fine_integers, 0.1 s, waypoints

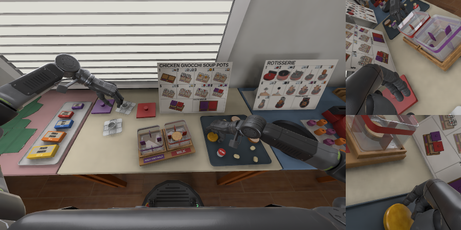R 379 -224 18, 0 0 -100, 70 72 0, 40, tips 15 9 124, 15 85 126, 7 44 75, -10 40 66, -22 39 59. L 486 290 162, 0 0 -100, 0 100 0, 26, tips 15 -26 124, 24 -67 125, 7 -67 125, -10 -40 66, -21 -39 60. Base. Head -1 50. Camera 84 -1 587, 62 -1 -79, -1 -100 0
37914,-22391,1849,-11826,-29080,-25,4040,1472,903,12449,1451,8509,12551,651,4379,7452,-1008,3996,6600,-2159,3879,5938,48578,29040,16214,18,-31368,58,2579,1487,-2647,12426,2360,-6741,12522,657,-6712,12517,-983,-3999,6612,-2118,-3879,5980,0,0,0,-95,8732

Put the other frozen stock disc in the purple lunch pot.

37914,-22391,1849,-11827,-29077,-19,2014,1523,1460,12449,1451,7912,12550,654,4387,7281,-1021,4143,6444,-2152,3927,5920,48628,29109,16173,-49,-31362,96,2611,1490,-2603,12426,2367,-6784,12526,663,-6796,12524,-990,-4006,6583,-2185,-3976,5929,42,-60,1,-119,8602
